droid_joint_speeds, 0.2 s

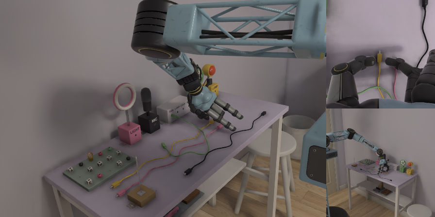R joints -17 88 -59 84 58 39 132, 733 -362 21, -8 -46 -88, -100 2 8, 22, tips 0 -24 158, 30 125 157, 0 22 160, -30 123 159. Torso joints 637. Camera 45 647 625, 63 -66 -40, -75 -66 -9

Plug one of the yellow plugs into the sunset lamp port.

[0.04, 0.08, 0.04, -0.07, 0.01, -0.03, 0.04, 0.89, 0.000, 0.017, -0.001, 0.000, 0.000, 0.000, 0.000, -0.018, -0.001, 0.000, 0.000, 0.000, 0.000]
